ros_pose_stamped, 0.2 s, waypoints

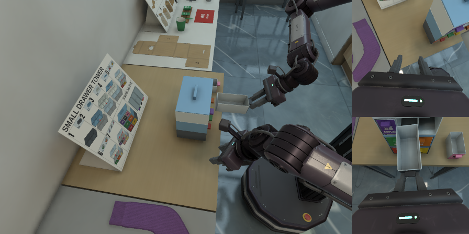R 396 -26 162, 64 6 -77, 10 -99 0, 27. L 526 258 216, 44 -24 -86, -48 -88 0, 44. Base. Camera 584 577 812, 13 -59 -79, -98 -17 -4
right_pose: {position: {x: 0.3962, y: -0.0258, z: 0.1618}, orientation: {x: -0.939, y: -0.048, z: -0.339, w: 0.017}}
right_gripper: {position: 0.0269}
left_pose: {position: {x: 0.5258, y: 0.2583, z: 0.2156}, orientation: {x: 0.936, y: -0.238, z: 0.252, w: 0.064}}
left_gripper: {position: 0.0440}
base: {forward: 0.0000, left: 0.0000, turn_left: 0.000}

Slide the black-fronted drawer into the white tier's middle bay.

right_pose: {position: {x: 0.4025, y: -0.0254, z: 0.1624}, orientation: {x: -0.939, y: -0.048, z: -0.340, w: 0.018}}
right_gripper: {position: 0.0009}
left_pose: {position: {x: 0.5260, y: 0.2580, z: 0.2155}, orientation: {x: 0.936, y: -0.239, z: 0.252, w: 0.063}}
base: {forward: 0.0000, left: -0.0001, turn_left: 0.000}
